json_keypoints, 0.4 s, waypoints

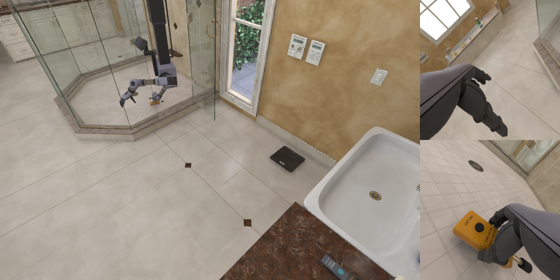R 147 -570 92, 0 0 -100, 2 -100 0, 54, tips 15 11 124, 23 80 126, 5 79 125, -14 78 122, -34 77 108. L 455 408 797, 0 0 -100, -100 0 0, 96, tips 15 12 123, 26 -105 124, 5 -106 125, -16 -106 122, -40 -102 103. Base. Camera 354 2298 2004, -25 -67 -70, -93 36 -1
{"right": {"points": [147.4, -569.9, 212.4, 146.3, -532.9, 92.4, 147.6, -606.5, 92.3], "thumb": [15.5, 10.8, 124.2], "index": [23.4, 79.7, 125.6], "middle": [5.0, 79.2, 125.1], "ring": [-13.6, 78.5, 121.5], "little": [-34.4, 77.2, 108.3]}, "left": {"points": [454.9, 407.9, 916.9, 396.9, 408.0, 796.9, 512.9, 408.0, 797.0], "thumb": [15.0, 12.0, 123.1], "index": [25.9, -105.4, 124.4], "middle": [5.0, -106.2, 125.3], "ring": [-16.1, -106.4, 121.7], "little": [-39.7, -102.0, 103.2]}, "base": [0.0, 0.0, 0.000]}

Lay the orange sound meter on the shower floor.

{"right": {"points": [147.8, -571.7, 186.4, 148.2, -542.3, 66.2, 148.0, -602.3, 66.5], "thumb": [18.3, 54.8, 110.5], "index": [22.5, 56.6, 121.3], "middle": [5.0, 66.5, 122.0], "ring": [-12.6, 70.6, 119.9], "little": [-42.4, 72.1, 109.3]}, "left": {"points": [454.3, 408.2, 915.6, 396.3, 408.2, 795.6, 512.3, 408.2, 795.6]}, "base": [0.0, 0.2, 0.000]}
